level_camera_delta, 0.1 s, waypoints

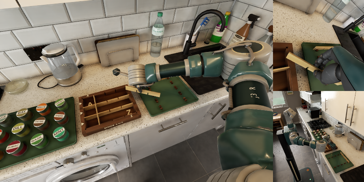R 24 514 458, 0 100 -1, 34 1 94, 1, tips 15 41 124, 24 56 125, 6 57 125, -10 42 57, -22 41 51. Base. Head -20 49. Camera 1508, 0 75 66, 100 0 0

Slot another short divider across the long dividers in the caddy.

R464500485500521500499t501505498i499496499m500496499r500500500l501499500 B500500500 E501500
